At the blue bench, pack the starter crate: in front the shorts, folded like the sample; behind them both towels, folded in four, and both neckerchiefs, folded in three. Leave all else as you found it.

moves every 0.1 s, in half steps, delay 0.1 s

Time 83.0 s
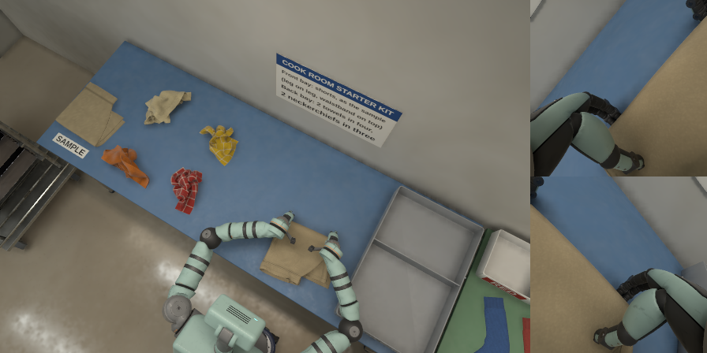C570 R559924326494599491542510590049t513507604i517569605m503569605e570889237 L514924348494599491453489412050t512495605i518432605m503432605e432894325

Rt500505500i500495500m500495500 Lt501497500i500505500m500505500
Ri500495500m500495500 L498498500t501496500i500505500m500505500
Rt500505500i500495500m500495500 Li500505500m500505500
Ri500495500m500495500 Lt500496500i500505500m500505500
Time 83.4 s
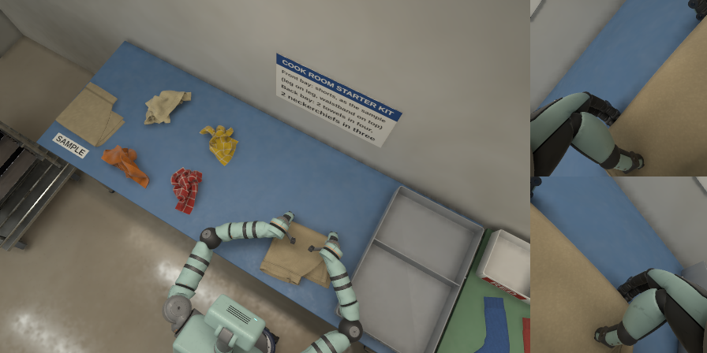C570 R559924326494599491542511590042t513509604i517564605m503563605e570889237 L514924348494599491453489412043t512494605i518438605m503438605e432894325

Rt500506500i500495500m500495500 Lt500495500i500505500m500505500
Ri500495500m500495500 Li500505500m500505500
Ri500494500m500495500 Lt500495500i500505500m500505500
Rt500506500i500494500m500495500 Lt500494500i500505500m500505500
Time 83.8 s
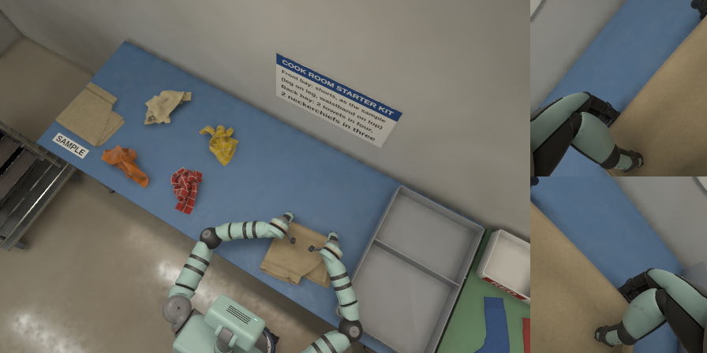C570 R559924326494599491542511590036t513510605i517558605m503557605e570889237 L514924348494599491453489412036t512493605i518444605m503444605e432894325

Ri500494500m500495500 Li500505500m500505500
Rt500502500i500494500m500495500 Lt500493500i500506500m500505500
Ri500493500m500495500 Lt500493500i500506500m500506500
Ri500492500m500495500 Lt500492500i500506500m500506500
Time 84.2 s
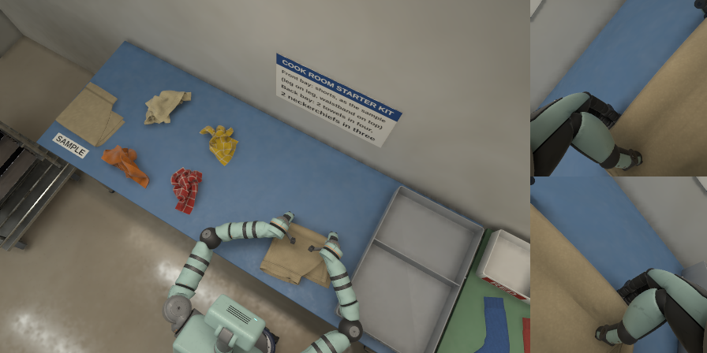C570 R559924326494599491542511590030t513510605i517552606m503551605e570889237 L514924348494599491453489412028t512490605i518450606m503450606e432894325

Ri500492499m500494500 Lt500492500i500507500m500506500
Ri500491499m500494500 Lt500496499i500507499m500506499
Ri500491498m500494500 Li500508498m500507499
Ri500492498m500493499 Li500507498m500507499
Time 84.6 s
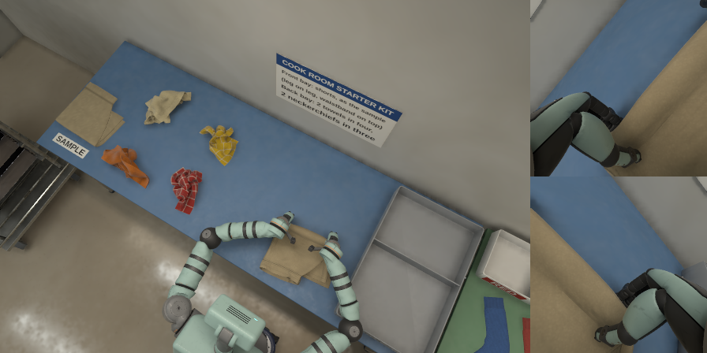C570 R559924327494599491542511590025t513509605i518546606m503545606e570889237 L514923348494599491453489412021t512489605i518456606m503455606e432894325

Ri500493498m500493499 Lt501491499i499504498m500503498
Rt501518498i499490496m501495497 Lt502476496i498512495m501506496
Rt502532493i497482491m501492495 Lt503463489i497520489m501510493
Rt504543486i496476486m502489493 Lt504460485i497522487m501512493
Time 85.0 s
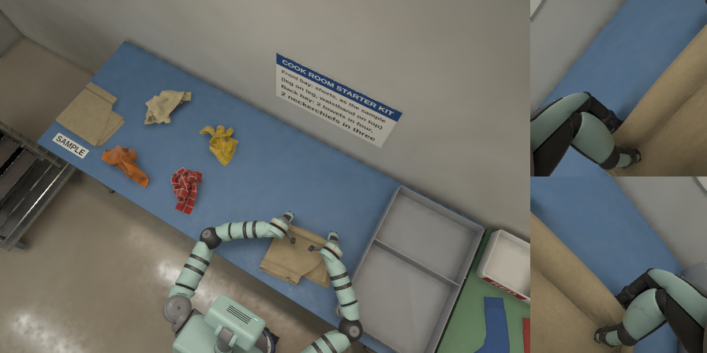C570 R559924326494599491542511590016t512511605i518540605m503539605e570888237 L514923348495599491453489412012t513485604i517462604m503459605e432894325

Rm501489494 L498502500t504462485m500511494
Rt504537486i496478486m502488494 Li497521487m500511495
R500502498t504537485 Lt503462484i496521486m500512494
Rm501488493 L498502500t503461484
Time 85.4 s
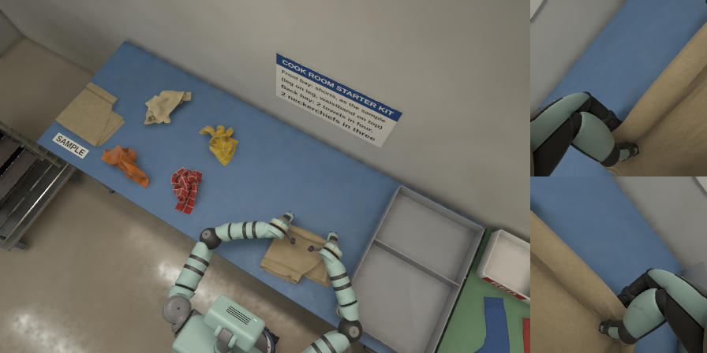C570 R559923326494599491542511590008t512518604i518538604m504538605e569888238 L514923347495599491453489412007t514482604i518463604m504462604e432894325

Rt504538484
L496504499t503460483
hold
R501504496 L496504499
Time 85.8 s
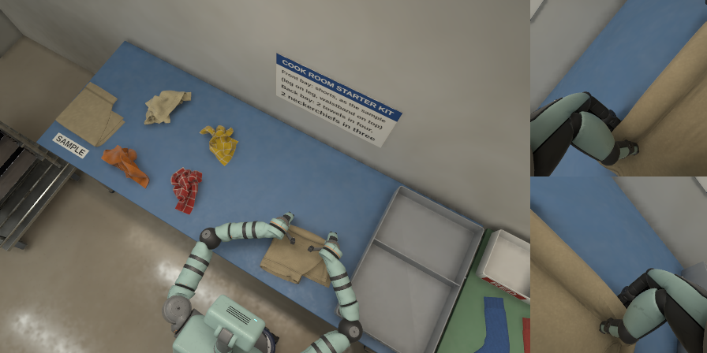C570 R559923326494599491542511590008t512518604i518538604m504538605e570888237 L514923347495599491453489412005t515481604i518463604m504463604e432894325

Rt505538484
R500502498
L496504497
R501502496
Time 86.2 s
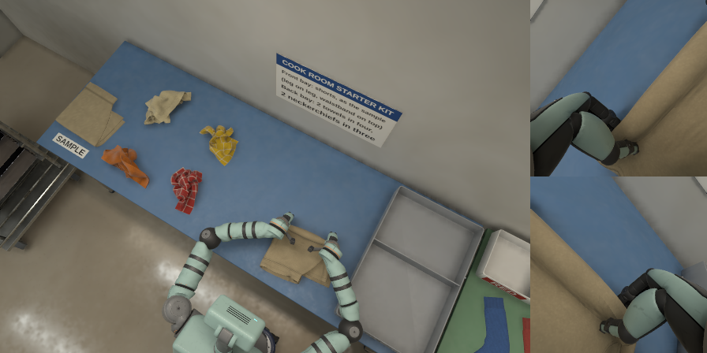C570 R558923326494599491542511590008t512518604i518539604m504538605e570888237 L513923347495599491453489412005t515481604i518462604m504463604e432894325

hold
R499502496m501487492
L496504497
hold
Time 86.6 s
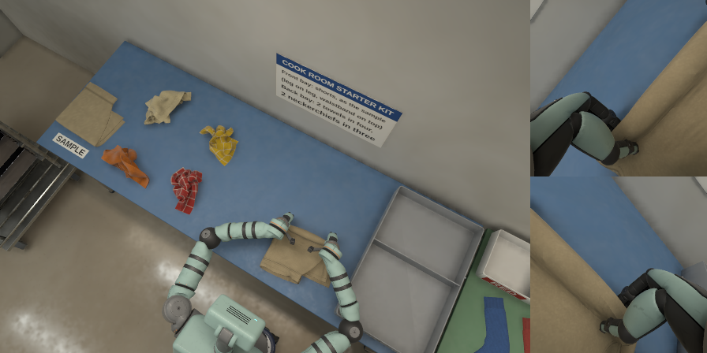C570 R558923326494599491542511590007t512519604i518539604m504538605e570888237 L513923347495599491453489412005t515481604i518462604m504463604e432894325

hold
R499502496 L496504497
hold
hold
L496504497
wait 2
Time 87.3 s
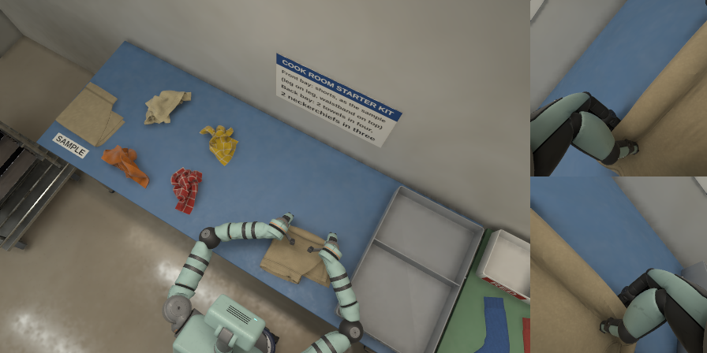C570 R558923325494599491542511590007t512519604i518539604m504539605e570888237 L513923347495599491453489412005t515480604i518462604m504463604e431894325

hold
R499502496
R497494493 L494494497
R497482491 L493484493
R494466489502502498500 L493470491502502498500
R490454484 L492456489t502461483
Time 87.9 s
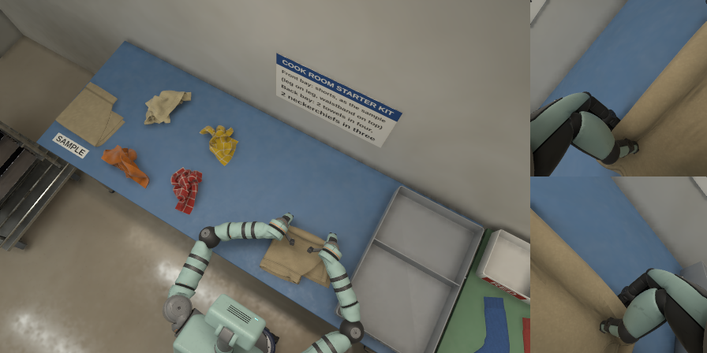C570 R558920324494599492543510590007t512519604i518539604m504538605e571886236 L513920346495600491453490412004t515480604i518462604m504464604e431892326

R489450482502502498500t505538484 L490450484502502498500
R490452484502502498500 L490452484502502498500
R490456484502502498500 L490454486502502498500
R488456484 L490456486
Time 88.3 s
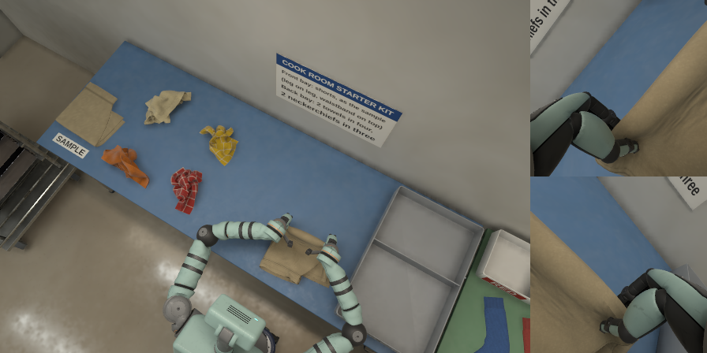C570 R556910321496600494545508589007t512519604i518539604m504538605e572881234 L511910343496600494451492413003t516479605i518462604m504464604e429887326

R487456482500502498500 L488456484500502500500t502462482
R487456480502502498500 L489456482502504498500
R487456480502502498500 L488458484
R487458480 L489458482500502498500
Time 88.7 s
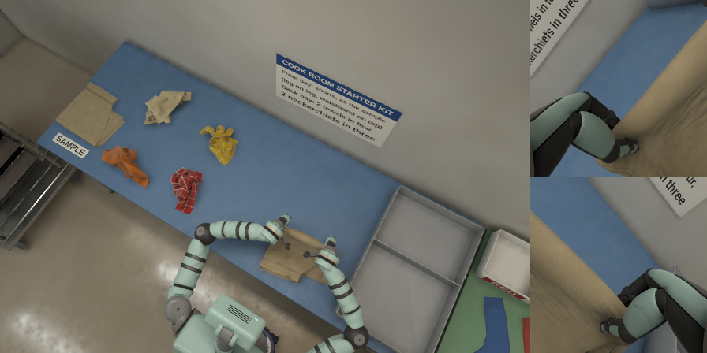C570 R553901317497600495546506589007t512519604i518539604m504538605e572876232 L509901340497600495450494414003t516479605i518462604m504464604e428881327

R485458479500502500500 L489458482500502500500
R485458477502504500500 L487458482502502500500
R485458477502504498500 L485458479502502498500
R484460475 L487458478502502498500
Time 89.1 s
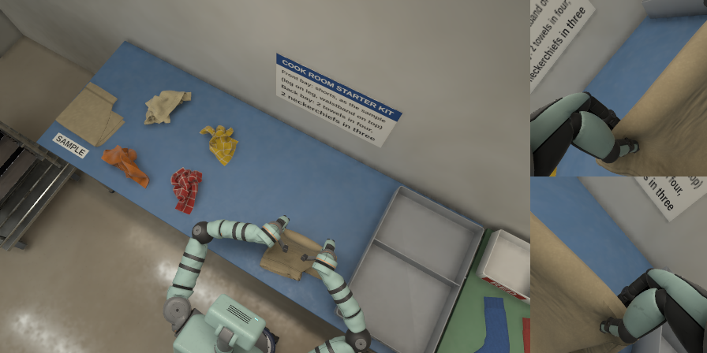C570 R551894313497600496548505588007t512519604i518539604m504538605e572871230 L507893336497600496448495414003t516479605i518462604m504464604e427877327

R484460475502502498500 L487458478
R484460475 L485460479500502498500
R484460473500502500500 L485462477500504498500
R482460473500502498500 L484462475
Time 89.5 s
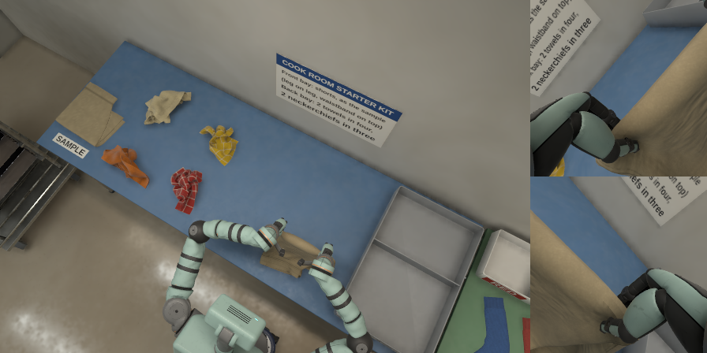C570 R548885308498600498549503587007t512519604i518539604m504538606e572866227 L505885332499600497447497415003t516479605i518462604m504464604e425870326

R482460471502502498500 L484462475502502500500e496486497
R482462471502502500500 L484460475502502498500
R482462471502502500500 L484462475502502498500
R480464471500502498500 L484464475
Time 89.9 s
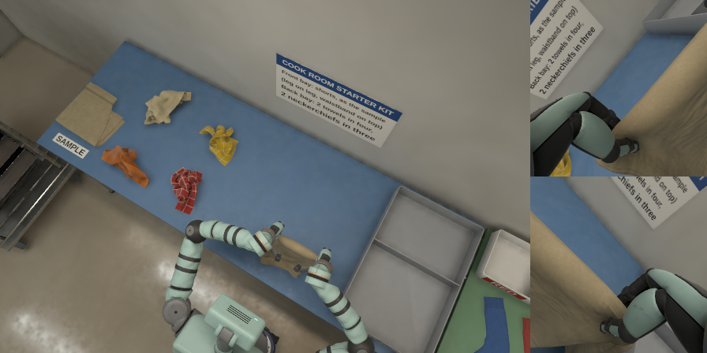C570 R544877301499600500551501586007t512519604i518539604m504539606e572858223 L501876326500600499445499416003t516479605i518462604m504464604e423863325

R484470475500502498500 L485470477500502500500
R489478482 L488478484500502500500
R494488489 L493488491
hold
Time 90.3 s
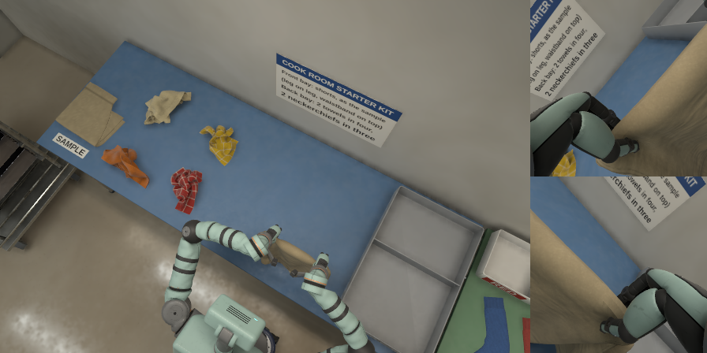C570 R542872297500600500551500586007t512519604i518539604m504539606e571855221 L499872323500600500444500417003t516479605i518462604m504464604e422859324

R498496500
hold
hold
hold
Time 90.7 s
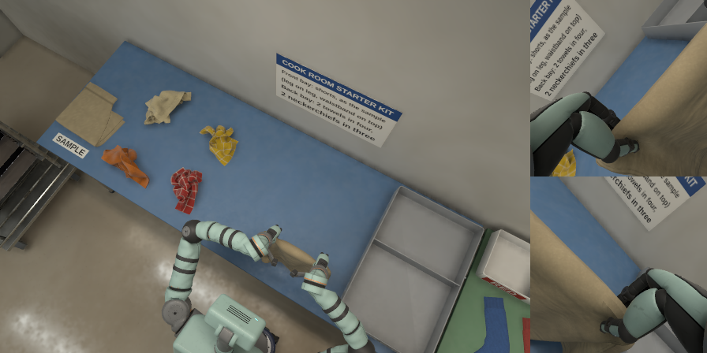C570 R542872297500600500551500586007t512519604i518539604m504539606e571855221 L499872323500600500444499417003t516479605i518462604m504464604e421859324

R497488495e498496502 L496486497e495486495
R497472495502500500500e493472493 L495472495502500498500e482454487
R495456493e488450484 L495456493e477432478
R493444491502500498500e484440483 L493444491e480426475
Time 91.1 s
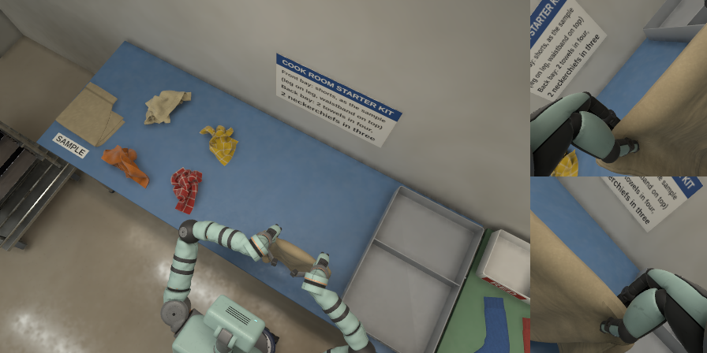C570 R541868297500600500551500586007t512519604i518539604m504539606e571852220 L499868323500600501444501417003t516479605i518462604m504464604e419853323

R495440493e483442489 L495440493e486430474
R498450500e485450494 L498450500e491442478
R500462502e489458494 L500462502e492456485
R500464500e491460495 L500466502e494460487
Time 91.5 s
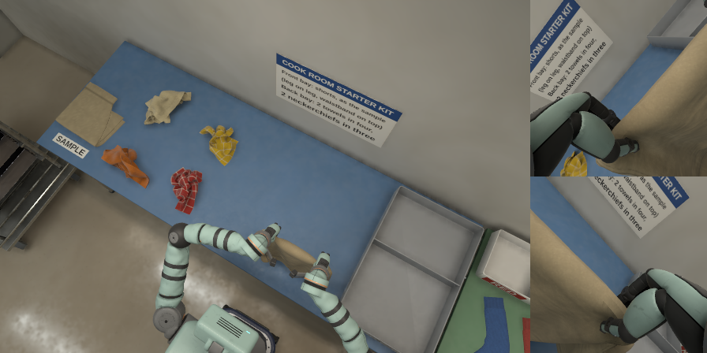C570 R541857296500600501551499586007t512519604i518539604m504539606e567838216 L498857321500600501444501417003t516479605i518462604m504464604e415836316

R500458500e489454492 L498456500e495452483
R498454498e487450494 L496452497e495450483
R496456497e486452496 L496456497e497452483
R498458500e488456496 L498460500e499454484
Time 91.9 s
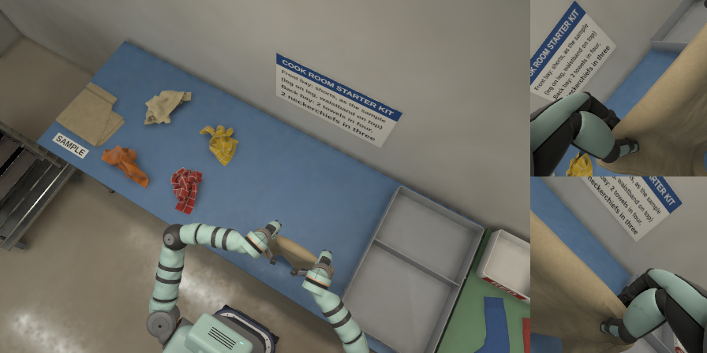C570 R541847296500600501551499586007t512519604i518539604m504539606e564824213 L499846322500600501444501417003t516479605i518462604m504464604e413822311

R500460502e488458498 L500462502e498456486
R502466502e488460498 L501464504e500460486
R502474500500500500500e492468499 L499472504498500500500e500468490
R500486500498500502500e495480503 L500486502e501480494
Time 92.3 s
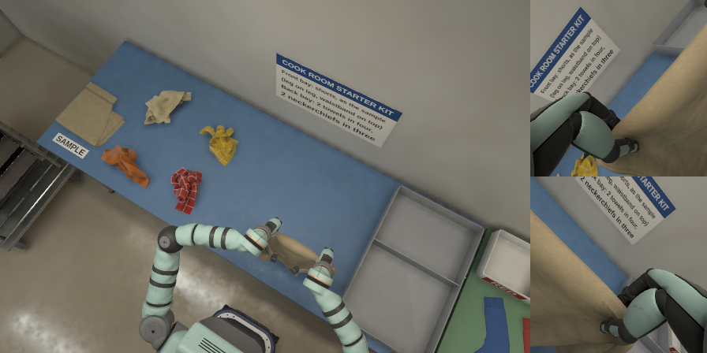C570 R542840297500600500551500586007t512519604i518539604m504539606e562816212 L499840322500600500444500417003t516479605i518462604m504464604e413813308

R498494502 L500496500
hold
hold
hold
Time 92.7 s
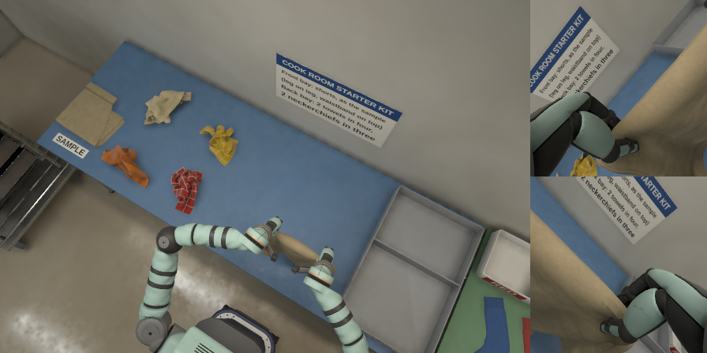C570 R541840297499600499551501586007t512519604i518539604m504539606e561814212 L499840323500600500444500417003t516479605i518462604m504464604e413812308

hold
hold
hold
hold
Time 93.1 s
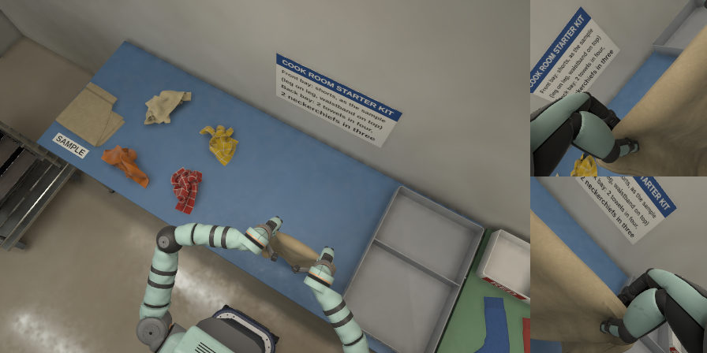C570 R541840297499600500551501586007t512519604i518539604m504539606e561814212 L499840323500600500444500417003t516479605i518462604m504464604e413812308

hold
hold
hold
hold
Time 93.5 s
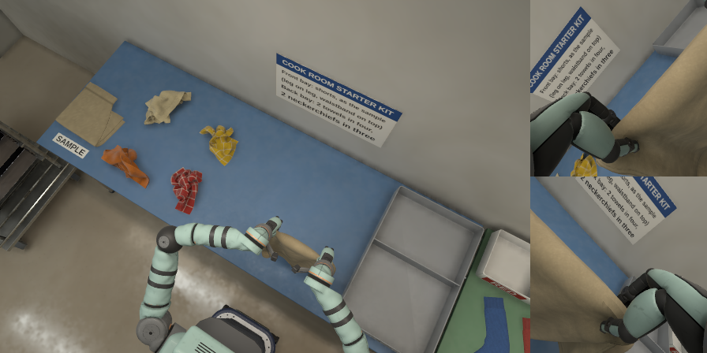C570 R542840298499600500551501586007t512519604i518539604m504539606e561814212 L499840323500600500444500417003t516479605i518462604m504464604e413812308

hold
hold
hold
hold
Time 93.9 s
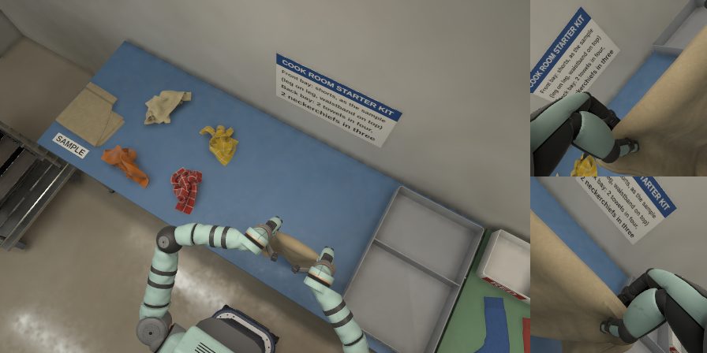C570 R542840297499600500551501586007t512519604i518539604m504539606e561814212 L499840323500600500444500417003t516479605i518462604m504464604e413812308

hold
hold
hold
hold
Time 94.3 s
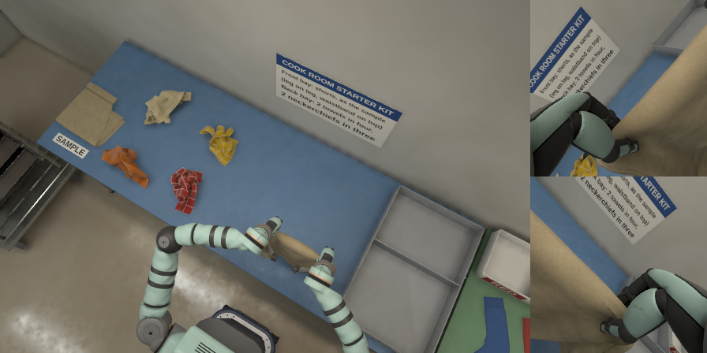C570 R542840297499600500551501586007t512519604i518539604m504539606e561814212 L499840323500600500444500417003t516479605i518462604m504464604e413812308

hold
hold
hold
hold
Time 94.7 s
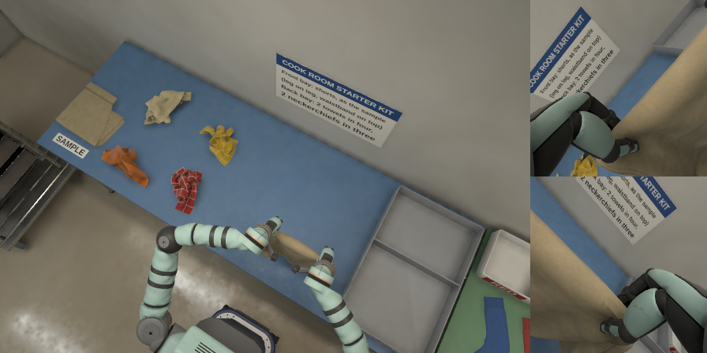C570 R542840297499600500551501586007t512519604i518539604m504539606e561814212 L499840323500600500444500417003t516479605i518462604m504464604e413812308

hold
hold
hold
hold
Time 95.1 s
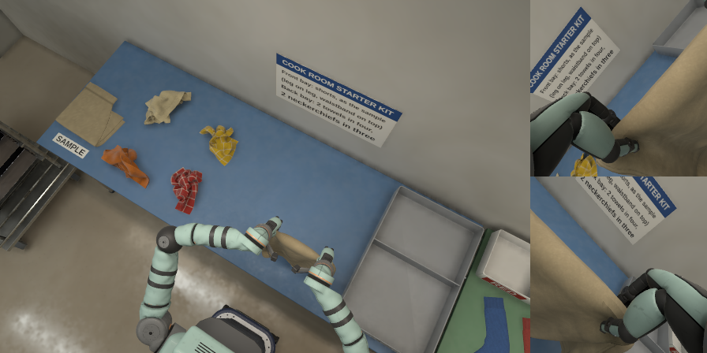C570 R542840297499600500551501586007t512519604i518539604m504539606e561814212 L499840323500600500444500417003t516479605i518462604m504464604e413812308

hold
B500498500
B500492500
B501484500
B502475500
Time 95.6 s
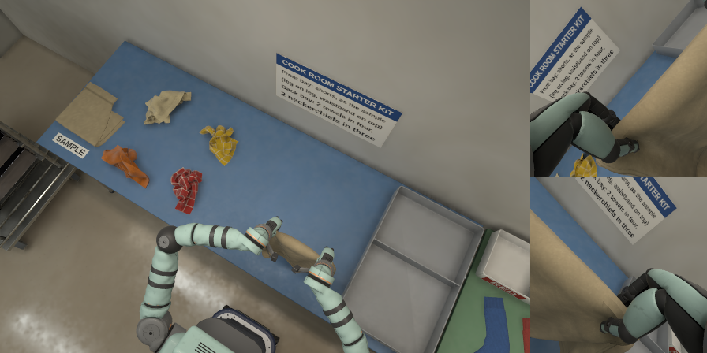C570 R542840297500600499551501586007t512519604i518539604m504539606e565814210 L500840322500600500444500417003t516479605i518462604m504464604e416812306

B502466500
B502457500
B503450500
B504445500
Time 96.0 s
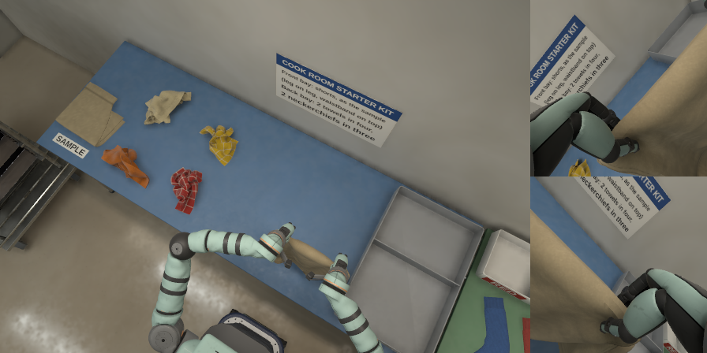C570 R555840291500600500551501586007t512519604i518539604m504539606e576814204 L513840316500600500444500417003t516479605i518462604m504464604e427812301

B504440499
B504436499
L501496496 B504434500
B504433500
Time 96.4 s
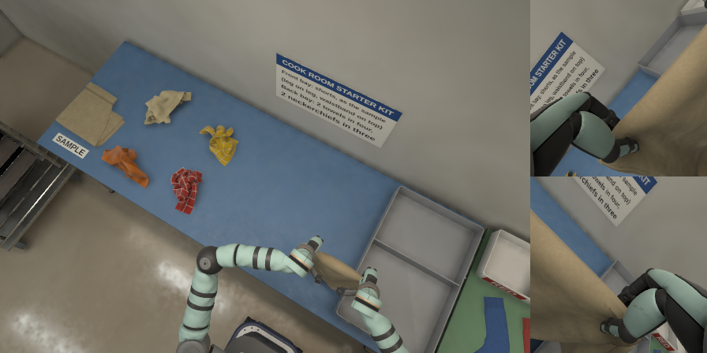C570 R579840279500600500551501586007t512519604i518539604m504539606e599814193 L537840304500600500444500417003t516479605i518462604m504464604e451812289

B504432500
B504433500
B504436500
B504440499
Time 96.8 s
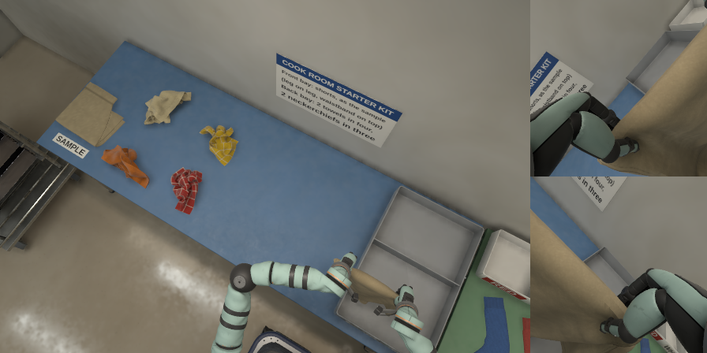C570 R606840265499600500551500586007t512519604i518539604m504539606e626814179 L564840290500600500444500417003t516479605i518462604m504464604e477812276

B503445499
B503450500
B503457500
B502465500
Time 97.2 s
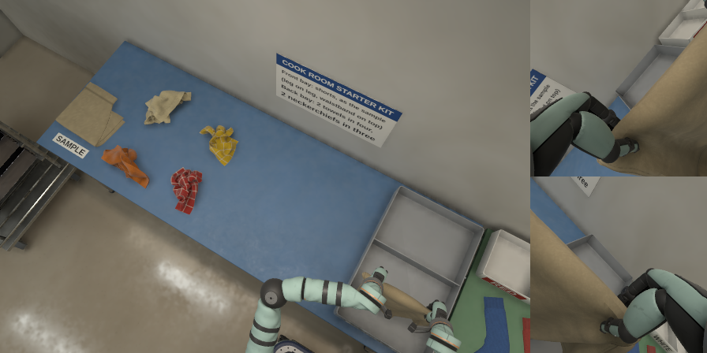C570 R629840254499600500552501586007t512519604i518539604m504539606e648814168 L587840279500600500444500417003t516479605i518462604m504464604e499812265

B501474500
B501483500
B501492500
hold
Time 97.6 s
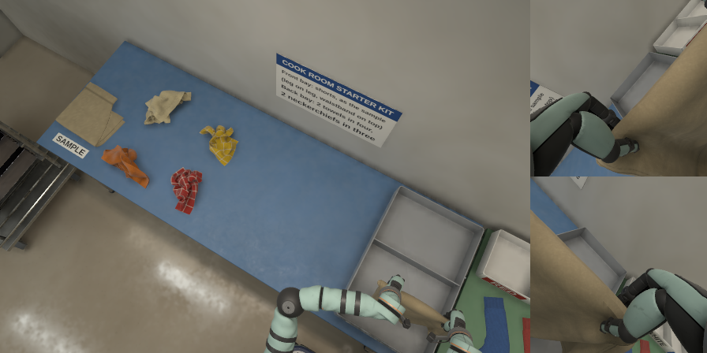C570 R640840248499600500552501586007t512519604i518539604m504539606e659814163 L598840273500600500444500417003t516479605i518462604m504464604e510812259

hold
hold
hold
hold
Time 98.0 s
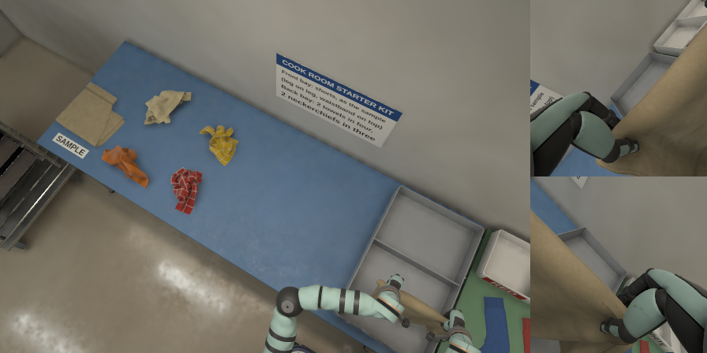C570 R639840249500600500552501586007t512519604i518539604m504539606e660814163 L597840274500600500444500417003t516479605i518462604m504464604e511812259

hold
hold
hold
hold
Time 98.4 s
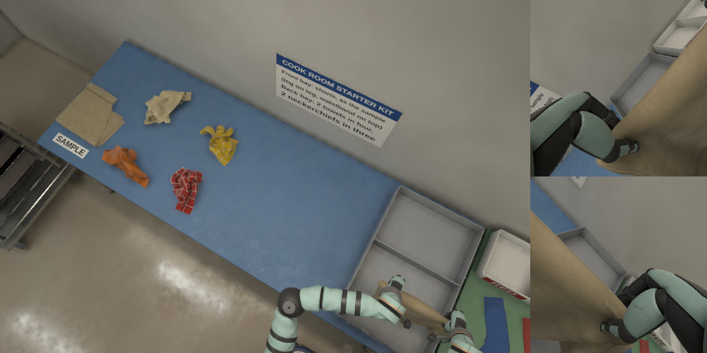C570 R640840248499600500552501586007t512519604i518539604m504539606e660814163 L598840274500600500444500417003t516479605i518462604m504464604e511812259

hold
hold
hold
hold
hold
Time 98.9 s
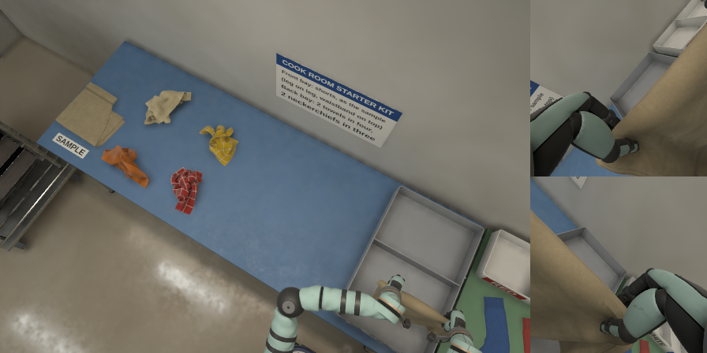C570 R640840248499600500552501586007t512519604i518539604m504539606e660814163 L598840274500600500444500417003t516479605i518462604m504464604e511812259

hold
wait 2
R493504491 L491504491
R486512484 L486512486
R479520479 L481520481
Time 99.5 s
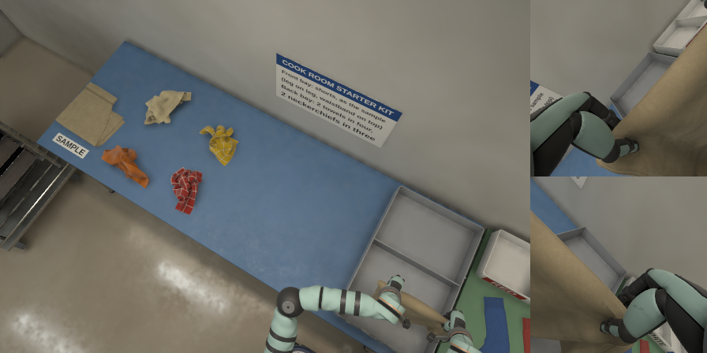C570 R640840248499600500552500586007t512519604i518539604m504539606e660814162 L597840273500600500444500417003t516479605i518462604m504464604e510812259

R475526476 L475526476
R477528478 L475528476
R481528481 L479530480
R482530483500500500500 L484532483
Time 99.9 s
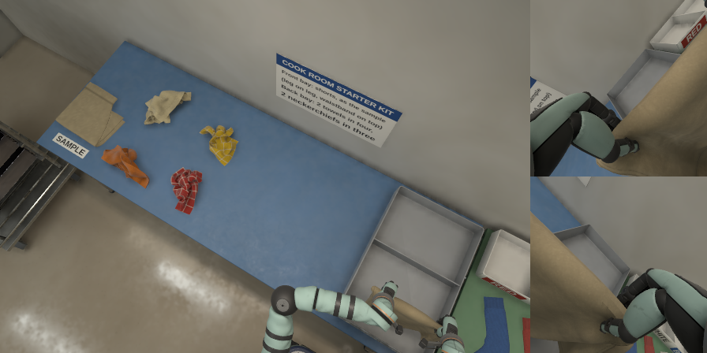C570 R635848243500600500552500586007t512519604i518539604m504539606e662816159 L593847268500600500444500417003t516479605i518462604m504464604e505814261

R486532486 L486532488
R489532490 L487530490
R491530493 L489532490
R493530495 L493532495
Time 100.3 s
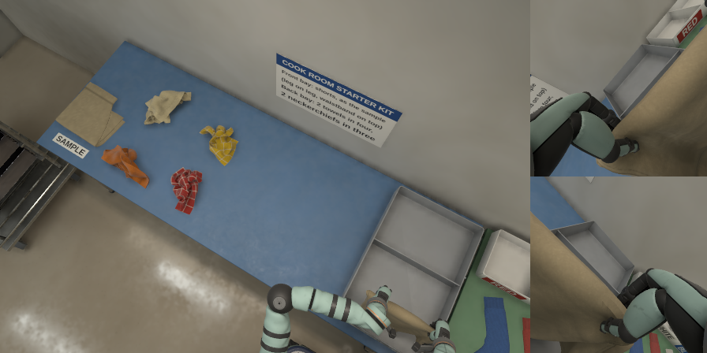C570 R633854241500600500552500586007t512519604i518539604m504539606e663818159 L590854266500600500444500417003t516479605i518462604m504464604e503816262

R496532497 L496532499
R500534502 L500534502
R501534506 L501534506
R505534509 L505534509
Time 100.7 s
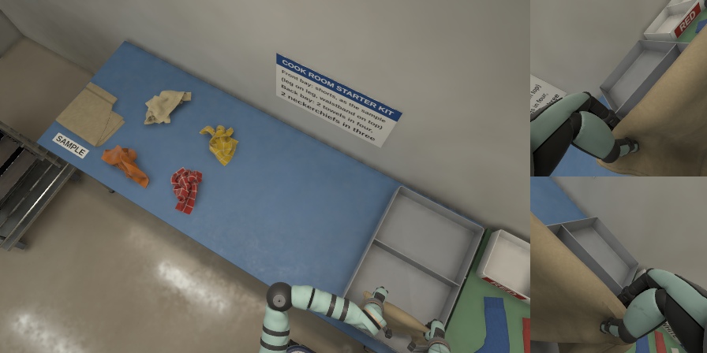C570 R632862241500600500552500586007t512519604i518539604m504539606e664822159 L590863266500600500444500417003t516479605i518462604m504464604e503820264

R506536511 L506534511
R506534511 L506534513
R508532513 L508534513
R508532513 L508532513
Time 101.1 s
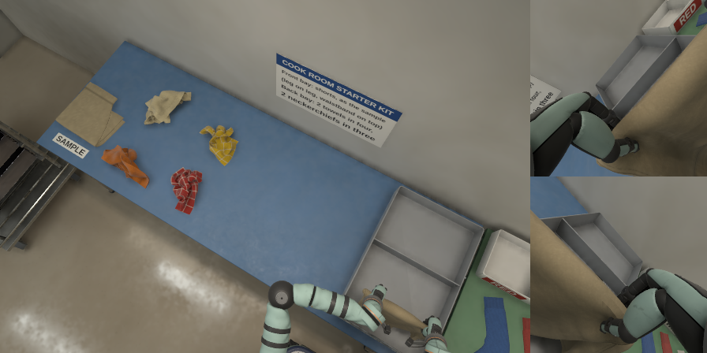C570 R634872244500600500552501586007t512519604i518539604m504539606e665828162 L592872269500600500444500417003t516479605i518462604m504464604e505826265

R508530513500500500500 L508532513
R508528515498500500500 L508530515498500500500
R508530515 L508530515498500502500
R510530516498500502500 L507528517498500502500
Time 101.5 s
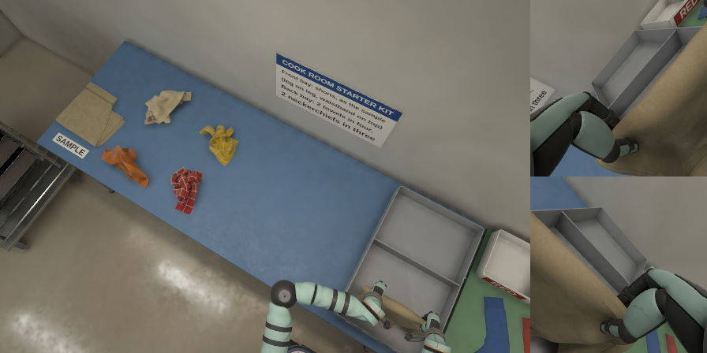C570 R636879247500600499552501586007t512519604i518539604m504539606e665831164 L594879272500600499444499417003t516479605i518462604m504464604e506831266

R512528516 L509528518
R511528518500500502500 L511528518498500500500
R511528520 L511528520
R511528522498500502500 L511526522498500502500
